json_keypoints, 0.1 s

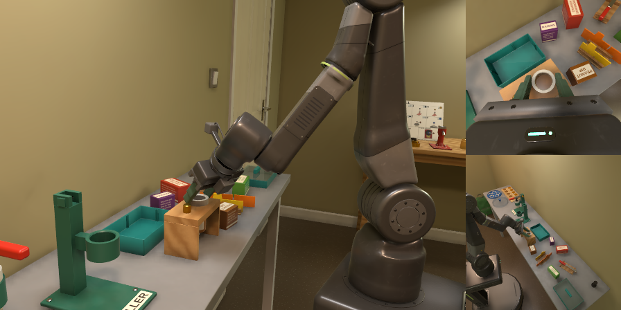R 464 136 115, 65 -17 -74, -24 -97 0, 48. Base. Camera -50 791 410, 53 -82 -23, -83 -55 4
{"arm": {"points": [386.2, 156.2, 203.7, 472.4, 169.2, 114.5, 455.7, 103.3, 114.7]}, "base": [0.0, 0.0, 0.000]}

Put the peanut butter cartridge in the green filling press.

{"arm": {"points": [386.6, 156.0, 212.2, 472.0, 166.0, 122.9, 456.8, 105.9, 123.2]}}
